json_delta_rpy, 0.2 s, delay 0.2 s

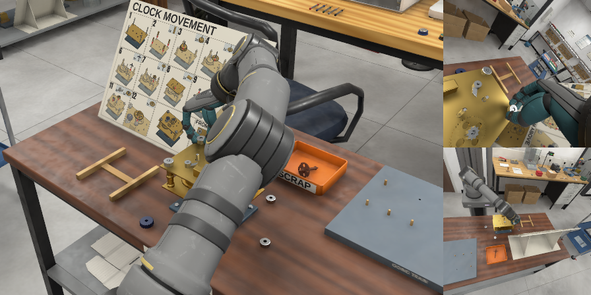R 504 289 119, 0 -1 -100, -23 97 -1, 11, tips 13 27 105, 20 49 105, 6 52 105. Base. Camera -143 -296 702, 63 52 -57, 63 -78 -1

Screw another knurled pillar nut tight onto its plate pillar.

{"arm": {"position": {"x": -0.8, "y": 0.3, "z": -0.3}, "rotation": {"roll": -0.1, "pitch": -0.1, "yaw": -22.7}, "grip": 0.00, "thumb": {"thumb_x": 0.4, "thumb_y": 3.2, "thumb_z": -2.1}, "index": {"index_x": -0.6, "index_y": -1.1, "index_z": -0.7}}}
